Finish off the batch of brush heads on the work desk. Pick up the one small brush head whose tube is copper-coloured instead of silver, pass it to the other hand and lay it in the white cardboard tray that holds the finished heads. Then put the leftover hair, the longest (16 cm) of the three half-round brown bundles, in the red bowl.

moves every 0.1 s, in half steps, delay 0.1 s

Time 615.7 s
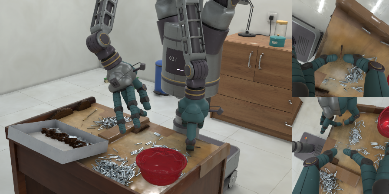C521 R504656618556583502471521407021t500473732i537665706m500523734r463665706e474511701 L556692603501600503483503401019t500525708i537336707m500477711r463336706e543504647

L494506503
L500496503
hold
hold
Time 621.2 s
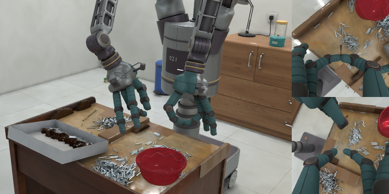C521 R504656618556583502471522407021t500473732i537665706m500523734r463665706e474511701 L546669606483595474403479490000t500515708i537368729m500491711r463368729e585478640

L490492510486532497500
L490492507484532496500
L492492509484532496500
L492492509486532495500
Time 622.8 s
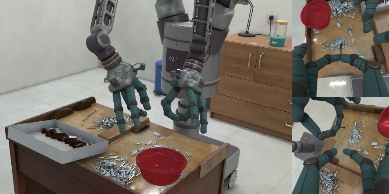C521 R504656618556583502471522407021t500473732i537665706m500523734r463665706e474511701 L537666611468583453435517574000t500515708i537368729m500491711r463368729e567483643

L472500512480528486500
L471502513480528486500
L472502515480526486500
L471502513480526486500
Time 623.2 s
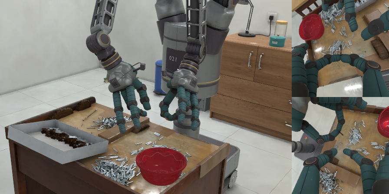C521 R504656618556583502471521407021t500473732i537665706m500523734r463665706e474511701 L531667612466579449454534582000t500515708i537368729m500491711r463368729e553487648

L471500513480526486500e420530537
L469502515480526486500e419532541
L469502515479526485500e423534542
L472502512479524485500e429536542
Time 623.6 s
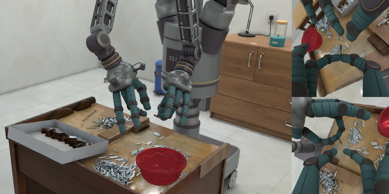C521 R504656618556583502471522407021t500473732i537665706m500523734r463665706e474511701 L524667615463575445476549583000t500515708i537368729m500491711r463368729e538493655

L473500510480520486500e437532539
L479500510481518488500e447530535
L483500509487512490500
L489500506491508494500
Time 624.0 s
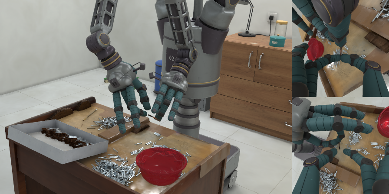C521 R504656618556583502471522407021t500473732i537665706m500523734r463665706e474511701 L519668616461571441492561579000t500515708i537368729m500491711r463368729e527498663

hold
hold
L500496503500500500500
hold
hold
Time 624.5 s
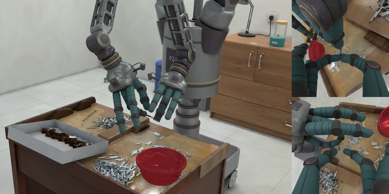C521 R504656618556583502471521407021t500473732i537665706m500523734r463665706e474511701 L519668616461570440494563578000t500515708i537368729m500491711r463368729e526499664

R503500503
R506506506
R510514507
R513518507
R514520508
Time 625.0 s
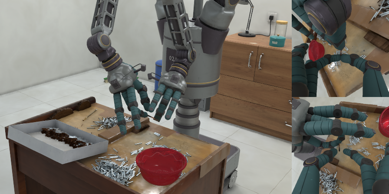C521 R506659619556583502471522407021t500473732i537665706m500523734r463665706e474513700 L519668616461570440494563578000t500515708i537368729m500491711r463368729e526499664

R513520507
R510514507
R507508504
R504502504
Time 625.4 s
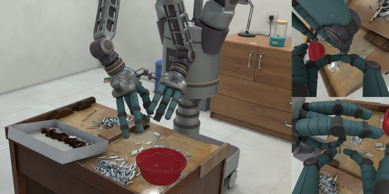C521 R508663620556583502471522407021t500473732i537665706m500523734r463665706e474515700 L519668616461570441494563578000t500515708i537368729m500491711r463368729e526499664

hold
hold
Rt500503500m500497500
Rt500505500m500495500
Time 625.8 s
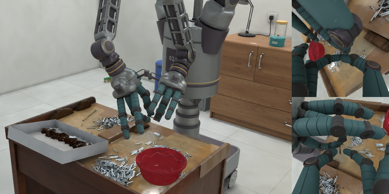C521 R508663620556583502471521407021t500474732i537665706m500523735r463665706e474515700 L519668616461570441494563578000t500515708i537368729m500491711r463368729e526499664

hold
Rt500505500m500495500
Rt500505500m500495500
Rt500505500m500495500
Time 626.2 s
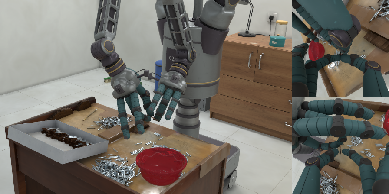C521 R508663620556583502471521407009t500480732i537665706m500517735r463665706e474515700 L519668616461570441494563578000t500515708i537368729m500491711r463368729e526499664

Rt500505500m500495500
Rt500505500m500495500
Rt500501500m500499500
Rt500502499i500497503m500495498r500497503
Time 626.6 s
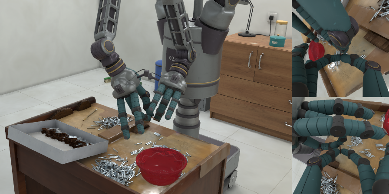C521 R508663620556583502471521407002t500483732i537665706m500514735r463665706e474515700 L519668616461570441494563578000t500515708i537368729m500491711r463368729e526499664

Rt500503498i500490508m500493496r500490508
Ri500490508r500490508
Rt500505498i500490508m500493497r500490508
Ri500490508r500490508
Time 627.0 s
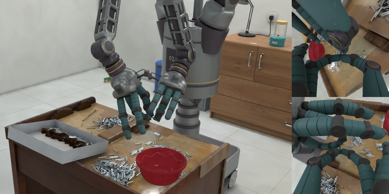C521 R508663620556583502471521407001t500483732i537655714m500513734r463655714e474515700 L519668616461570441494563578000t500515708i537368729m500491710r463368729e526499664

Ri500490507r500490507
Ri500489507r500489507 Lt500498499m500503498
Ri500490506r500490506 Lt500499500m500501500
Ri500489506r500489506 Lt500501500m500499500
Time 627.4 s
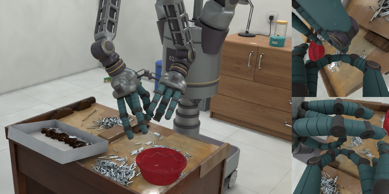C521 R508663620556583502471521407001t500483732i537642723m500513734r463642723e474515700 L519668616461570441494562578000t500515708i537368729m500491711r463368729e526499664

Ri500490506r500490506 Lt500502500
Lt500505500i500488493m500493500r500488493
Lt500507500i500480488m500491500r500480488
Lt500505500i500475484r500475484
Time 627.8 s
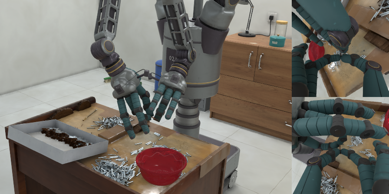C521 R508663620556583502471521407001t500484731i537633728m500513734r463633728e474515700 L519668616461570440494563578004t500519708i537359723m500486711r463359723e526499664

Li500480486r500480486
Li500487490r500487490
Li500493494r500493494
Li500496496r500496496
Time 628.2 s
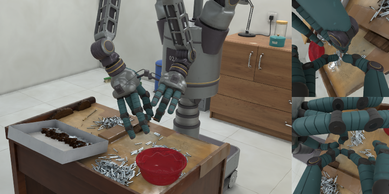C521 R508663620556583502471521407001t500484731i537632729m500513734r463632729e474515700 L519668616461570440494563578012t500522708i537338709m500481711r463338709e526499664

hold
hold
L506494506t500501500i500499499m500498499r500499499
L514490508
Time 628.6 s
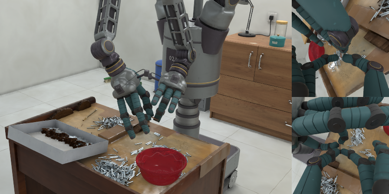C521 R508663620556583502471521407001t500484731i537632729m500513734r463632729e474515700 L519668617461570441494562578012t500522708i537336707m500481711r463336707e526499664

R494492503 L527486512
R489488503 L538482515t500503500m500497500
R479480505500504503500 L553476512t500508500m500492500
R473474505501508504500 L564472506501498501500t500514501m500487501
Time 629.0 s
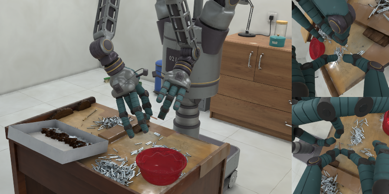C521 R505661620555584501469521407001t500484731i537632729m500513734r463632729e474513700 L528664619462571440494563578022t500526708i537336707m500476710r463336707e529497661

R468464502503512508500 L573468493506494503500t500513500m500487500e548474468
R462462499504516513500 L577466480509490503500t500510500e563462466
R457462495505522515500 L583464466511486503500t500505500m500496500e579448465
R456466494506528517500 L587462456511482503500t500502500
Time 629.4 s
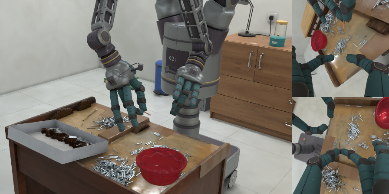C521 R498655620548587497457521412001t500484731i537632729m500513734r463632729e475503703 L543658615464573442488558581044t500537708i537336707m500465710r463336707e542489654

R455472490505530518500 L590460453511482503500
R455480490503530520500 L593460456513480501500
R453490488502532518500 L594460460513480501500e597436491
R452494487500532517500 L594460463511480503500e593440498
